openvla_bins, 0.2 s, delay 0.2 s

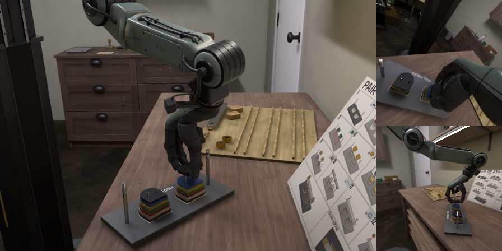R -3 88 803, 8 95 30, -48 -23 85, 41, tips 19 25 148, 31 84 149, 8 86 149, -14 52 67. Base. Camera 452, -2 -94 -35

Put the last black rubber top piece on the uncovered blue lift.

128 131 130 128 130 129 58 128 128 128 128 128 128 128 128 128 128 128 128 128 128 128
